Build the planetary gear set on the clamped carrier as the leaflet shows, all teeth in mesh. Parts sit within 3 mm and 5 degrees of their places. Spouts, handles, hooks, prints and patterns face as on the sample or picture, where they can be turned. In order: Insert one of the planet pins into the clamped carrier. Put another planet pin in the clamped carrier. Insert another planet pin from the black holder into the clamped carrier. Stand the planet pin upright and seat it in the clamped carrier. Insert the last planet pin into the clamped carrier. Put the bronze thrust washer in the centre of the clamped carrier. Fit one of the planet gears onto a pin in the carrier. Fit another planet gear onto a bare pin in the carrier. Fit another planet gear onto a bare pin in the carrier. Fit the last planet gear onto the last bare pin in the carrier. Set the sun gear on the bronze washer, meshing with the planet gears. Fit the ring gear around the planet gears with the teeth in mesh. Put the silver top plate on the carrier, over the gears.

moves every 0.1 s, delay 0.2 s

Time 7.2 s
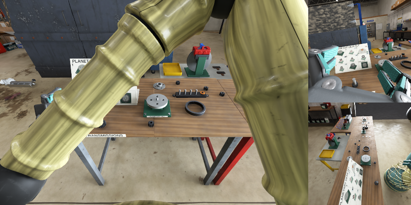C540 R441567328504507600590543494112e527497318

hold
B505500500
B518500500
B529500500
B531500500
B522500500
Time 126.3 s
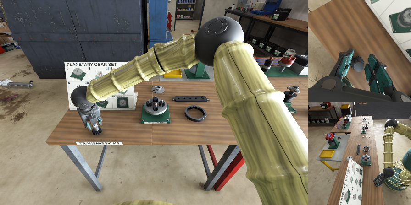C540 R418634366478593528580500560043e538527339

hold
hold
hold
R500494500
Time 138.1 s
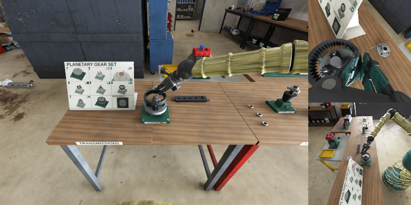C540 R507613412453577544568499573014e624528317

hold
hold
R501498498498498502500
R501499498498497502500
R501502499
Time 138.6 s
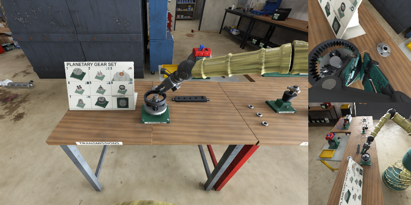C540 R507613412453577544568499574014e625530317

R500503499
R499505498
R499508498
R500508499
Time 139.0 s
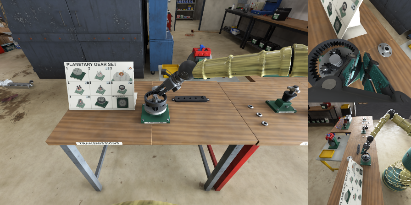C540 R507615411451577542566501575014e625532317

R500507499
R500506499
R500506499
R500507499
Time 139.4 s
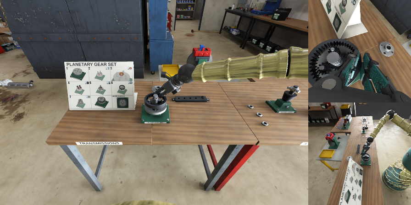C540 R507619411451577542566501575014e625533318

R500506499
R500504499
R500505499
hold
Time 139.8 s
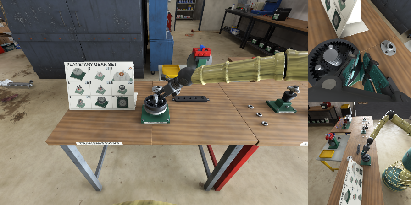C540 R507622411451576542566501575014e625534319

hold
R500502499499500499505
R499502499500500498510
hold
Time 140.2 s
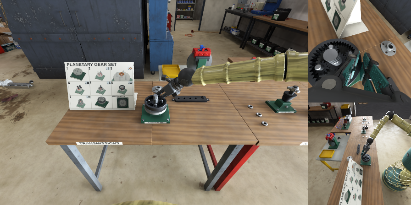C540 R507622412450576542566501575014e625535319

hold
hold
hold
R499502499499500500490
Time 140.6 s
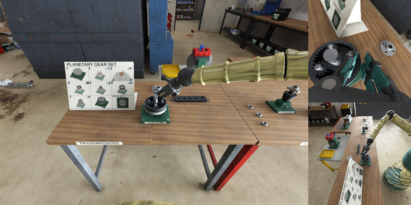C540 R507622411451576543566500575023e624534319

hold
hold
R499502500500500499497
hold
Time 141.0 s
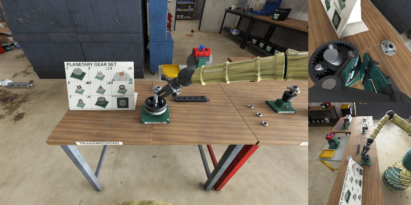C540 R507622411451576542566501575014e624534319

R499501500500500500505
hold
hold
hold
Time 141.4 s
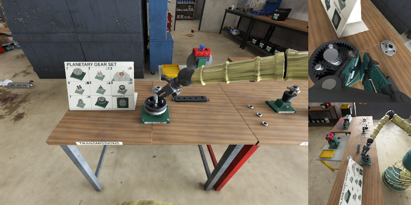C540 R507622411452576542566500575019e624534319

hold
hold
R499496500
R499489500
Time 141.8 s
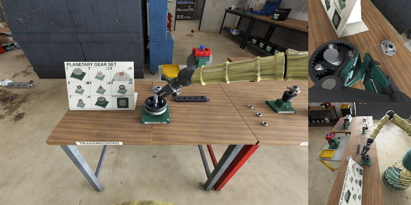C540 R507622411452576542566500575018e624534319

R500478498499500499500
R501470496498502498500
R502470493494505495500
R502476488491508492500
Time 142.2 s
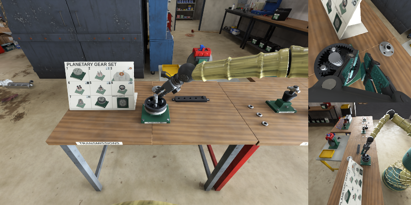C540 R507614410453578542567501574019e625530317

R503481485489509491500
R504483482489509491500
R506485480490510490500
R506486479491510490500
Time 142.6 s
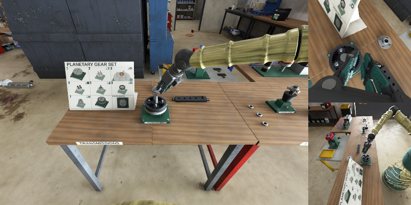C540 R509605405466587536575502566019e621521315

R503489482493506493500
R502493488496503497500
R502497494
hold
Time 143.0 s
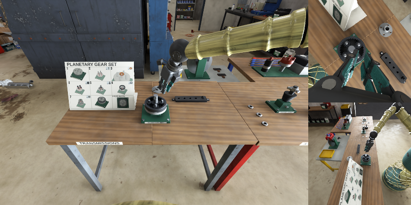C540 R511600397480594529582500557019e615509311

hold
hold
B501500500
B509500500
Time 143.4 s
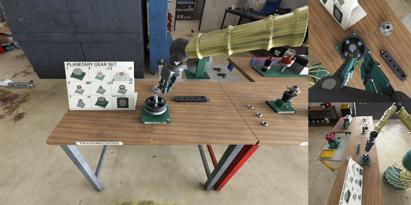C540 R511599396480594528582500557019e615509311

B521500500
B530500500
B529500500
B518500500
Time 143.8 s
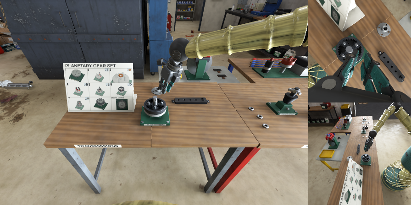C540 R511600396480594528582500557019e614509311

hold
hold
hold
hold
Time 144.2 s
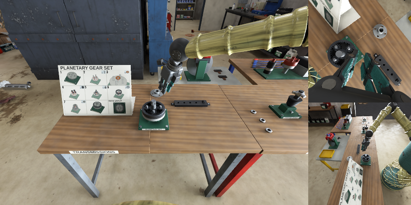C540 R511599397480594528582500557019e615509312

hold
hold
hold
hold
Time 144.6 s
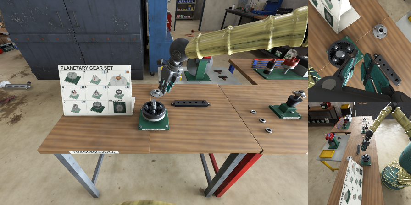C540 R511599396480594528582501557019e614509311

R500501501500500500539
R499502505
R497504512500501500500
R495510524500504500500
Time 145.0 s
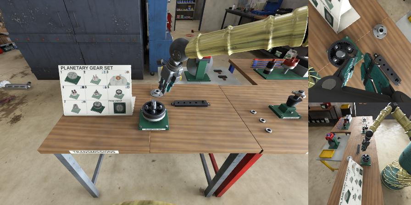C540 R511600397480594528582500557025e614509311

R494516534500508499500
R494518539500513499500
R493518541500516499500
R493518541500518499500
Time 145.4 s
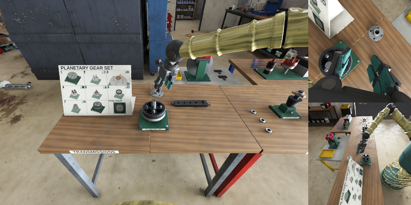C540 R509606411484594530588500547058e605513319

R493518542501518500500
R494518542502518500500
R494518541502518499500
R494520540503518499500
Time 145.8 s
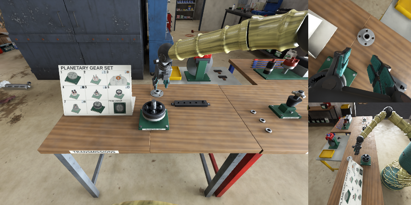C540 R506614429493594533598500522058e589518329

R493521540503518500500
R494523540503517500500
R495525539504514500500
R496525530503510500500
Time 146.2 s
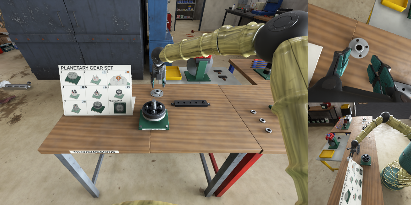C540 R504622444501594535600500498058e577524336

R496523520502505500500
R499517510
R500511503
R500506500
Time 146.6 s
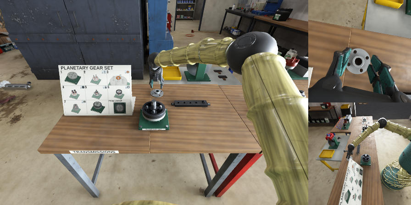C540 R502633456505593537599500486058e565537343

R500504500
hold
hold
hold
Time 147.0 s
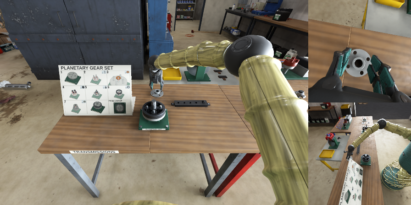C540 R502635456505592538599500486058e565539343

R501505500
R502511500500501500500e496503502
R501515500
R500515500
R500512499
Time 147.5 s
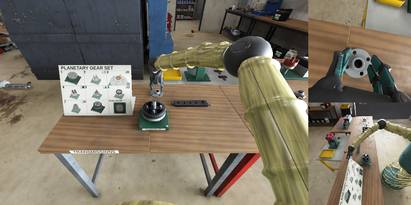C540 R502638456506593538599500485058e564540344

R500507500
R500503500
hold
R500499499500500500460
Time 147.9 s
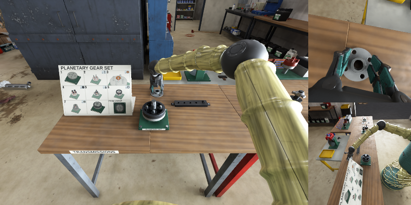C540 R503643457506592538599500485058e563542344

R500500500500500500460
R500500500500500500460
R499501500500500499490
R499501500500500499490
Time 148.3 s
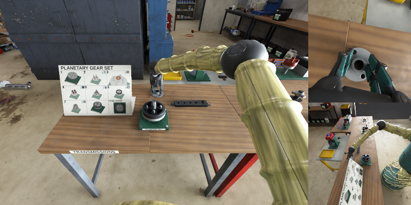C540 R503643457505592538599500485041e564542345

R500501500500500500490
R500501500
hold
hold
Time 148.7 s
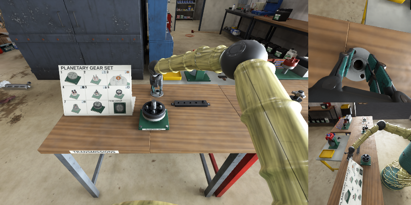C540 R503643456505593538599500485041e564542344

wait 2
R499495499
R499488497
R499477489500497500500
R498469479499493500500
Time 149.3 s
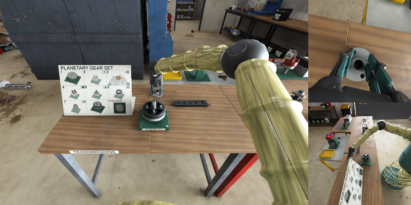C540 R502641456506592538599500485041e564540344

R498467473498489500500
R497470469497485500500
R497474469497483500500
R496476469497482500500
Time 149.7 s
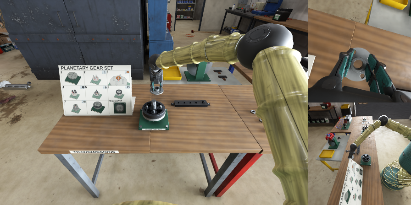C540 R501628445500593536600499501041e573529338

R496478469497482500500
R496478469498482500500
R497479469499482500500
R497479469499482501500e525489486
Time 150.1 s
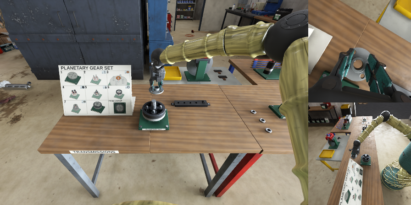C540 R500618431491594533596499528041e585522333

R496479468499482501500e525491486
R496479468499482501500
R497479468500483501500
R497481468500483501500
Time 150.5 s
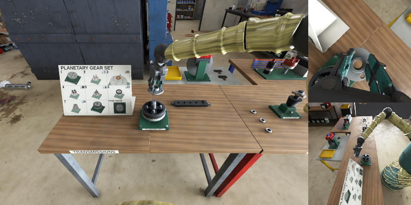C540 R498609418482594529585500552041e596518327

R497482467501482501500
R496482466501482502500
R496484462501483502500
R496489460501486502500
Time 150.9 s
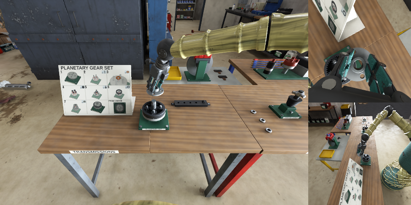C540 R497601403474593525569500572041e607517321

R496500467501491501500
R497510477500495500500
R498513489
R499511497
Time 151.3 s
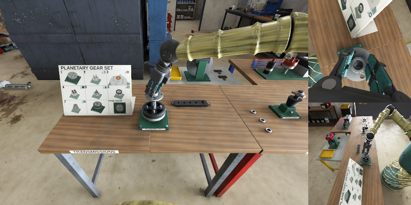C540 R495600390469592523558499581041e613516317

R500506500
R500502500
R500501500
hold
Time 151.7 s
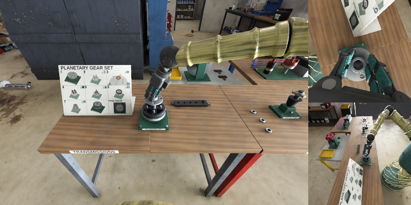C540 R495604389469592522557500582041e613518317

hold
hold
R500501499
R500503499500501499500
R499506499
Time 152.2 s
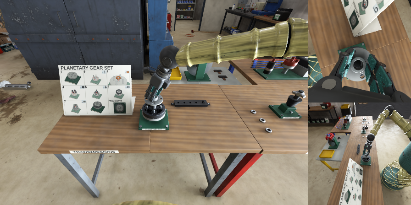C540 R495604389469593522557500582041e613518318

R499509500
R500512500
R500515500
R500515499
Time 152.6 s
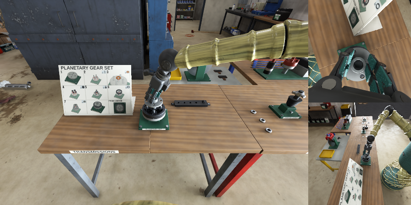C540 R495608388470593522558499581041e612518318

R500513499
R500511500
R500511500
R499513500
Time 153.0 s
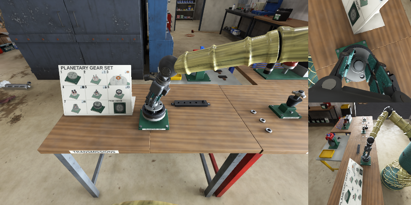C540 R495615388470593522558499581041e612521320

R499516500
R498518500
R498519500
R498519500
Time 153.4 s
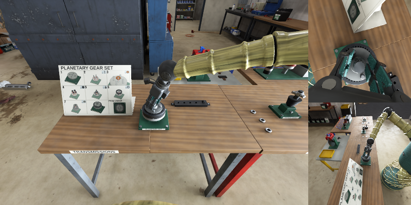C540 R495619389470593522558500581041e611523322

hold
hold
R499511500
R500503499
R500499499
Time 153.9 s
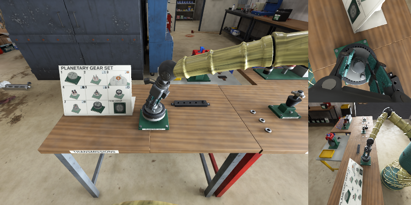C540 R495618389470593522558500581041e611523322

R500497499
R499496499
hold
hold
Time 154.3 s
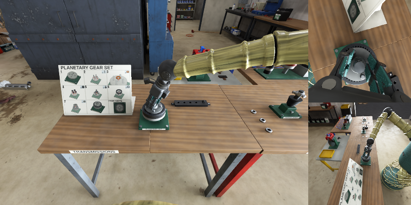C540 R495618388470593522558499581041e611522321

hold
R500497499
hold
R500497499
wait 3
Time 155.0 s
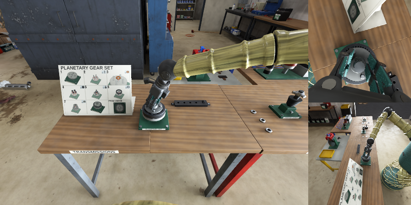C540 R495618388470593522558499581041e611521321

R500492500
R500486499
R500484499
R500485499
R500490500
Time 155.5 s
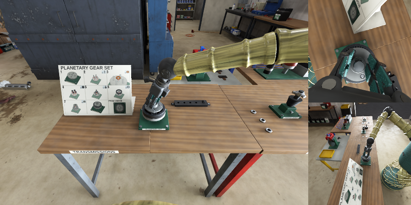C540 R495614388470593522558499581041e612520320

R500495500
hold
hold
R500500500
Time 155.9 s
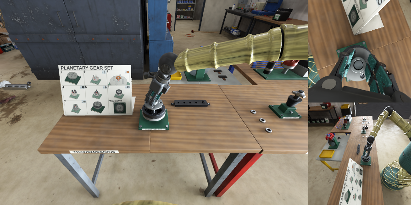C540 R495611388470593522558499581041e612519319

hold
hold
hold
R500503500
R500506500
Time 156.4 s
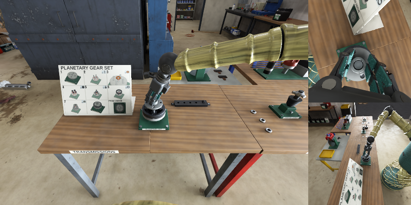C540 R495611388470593522558499581041e612519319

R500508500499501500500
R500508500
R499509499500500500500
R499509499
